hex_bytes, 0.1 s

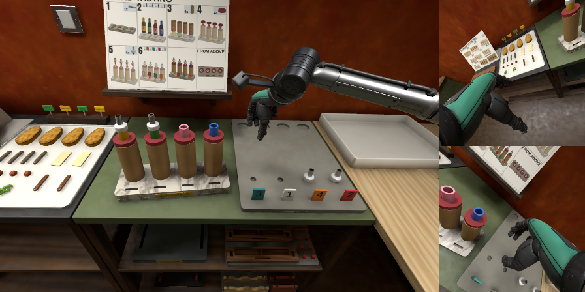R 113 321 486, -2 100 1, -15 -1 99, 48, tips 15 15 124, 24 79 126, 6 78 125, -10 41 66, -21 39 59. L -486 295 137, 0 100 0, 37 0 -93, 96, tips 15 12 123, 21 -106 124, 4 -106 125, -13 -107 122, -28 -104 102. Base. Head -22 33. Camera 537, 2 62 78, 100 -4 0

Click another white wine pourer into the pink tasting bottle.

6EA7D886F8177EA8187FF800800800800800800800800800800800800800800800800800800800800800000800800800800800800800800800800800800800800800800800800800800
